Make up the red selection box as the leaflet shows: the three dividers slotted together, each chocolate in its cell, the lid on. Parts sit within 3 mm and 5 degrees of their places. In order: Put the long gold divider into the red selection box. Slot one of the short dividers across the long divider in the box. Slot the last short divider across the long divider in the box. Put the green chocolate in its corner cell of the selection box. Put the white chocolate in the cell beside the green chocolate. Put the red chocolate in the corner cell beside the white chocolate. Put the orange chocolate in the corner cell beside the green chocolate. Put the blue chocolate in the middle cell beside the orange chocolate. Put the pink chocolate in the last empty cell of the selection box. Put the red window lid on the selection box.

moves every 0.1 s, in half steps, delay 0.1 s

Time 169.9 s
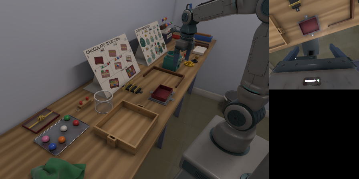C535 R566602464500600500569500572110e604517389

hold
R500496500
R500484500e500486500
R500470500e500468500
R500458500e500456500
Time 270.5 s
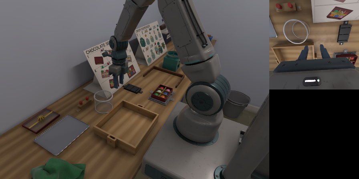C535 R479630442501600500548500588041e515504398

R400496460500498500500
R400498458
R398498457
R400500458
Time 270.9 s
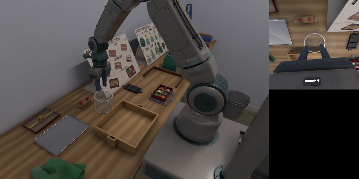C535 R460630434501600500547500588041e507508394

R400500458499498502500
R400502458
R400502458499498502503
R400504460
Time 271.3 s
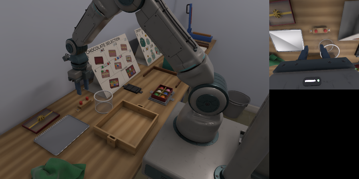C535 R436630424501600499546500589044e495516389

R402504460
R402508458
R400510458
R400514460500498500500
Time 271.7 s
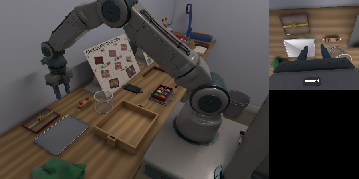C535 R418631416501600499546500589044e487524386

R403520461
R411532464
R420544467
R444554477501498503500
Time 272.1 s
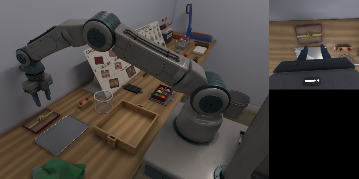C535 R396638408501600499546500589044e473547382

R468560487
R489550496
R496538501
R499520502
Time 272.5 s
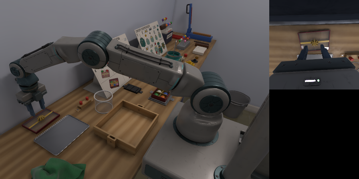C535 R392648406501600500545500589044e470556382

hold
hold
hold
R502512501
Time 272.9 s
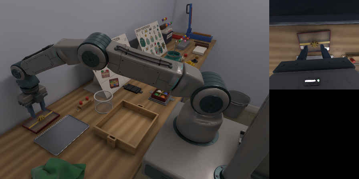C535 R392650406500600500545500589044e470557382

R504524501
R504532501
R501532503
R500530500
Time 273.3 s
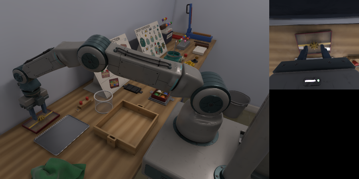C535 R393655406500600500545500589044e470559383

R500524500
R500514500
hold
hold
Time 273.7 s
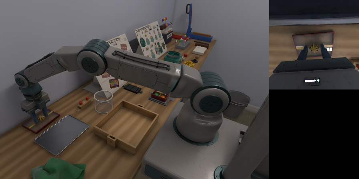C535 R393659406500600500545500589044e469563383

R500498500500500500497
R500498500500500500497
R500500500500500500497
hold
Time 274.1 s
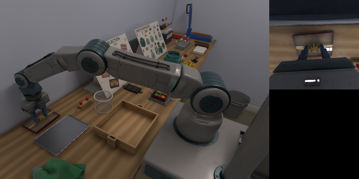C535 R392659406500600500545500589038e469563383

R502500501500500500497
hold
R500498500500500500497
hold
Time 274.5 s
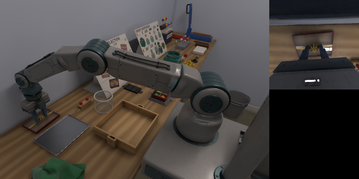C535 R393659406500600500545500589032e469563383

R500500500500500500497
hold
R500500500500500500497
hold
R500500500500500500497
R500500500500500500497
R500500500500500500497
R500500500500500500497
R502500501500500500497
R502500501500500500497
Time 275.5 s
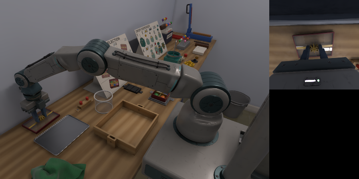C535 R392659406500600500545500589031e469563383

hold
R500498500
R500486500500500500497
R500468500500500500497
R500440500500500500497
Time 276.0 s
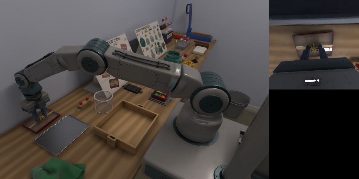C535 R393658406500600500545500589031e469562383

R500424500500500500497
R502426501500500500497
R508442503500500500497e511460491
R530454510500502500497
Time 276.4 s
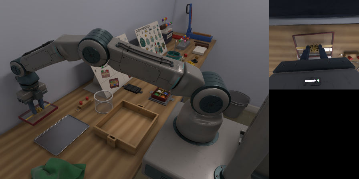C535 R393643406500600500545500589031e472551382

R555462519500502500497
R578462531500500500497
R593466538498500499500
R599468538498502499500
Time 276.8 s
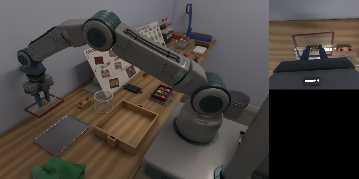C535 R405634411500600500545500589031e480533383

R602470537500502500500
R604474537
R605478540500502500500
R602482541
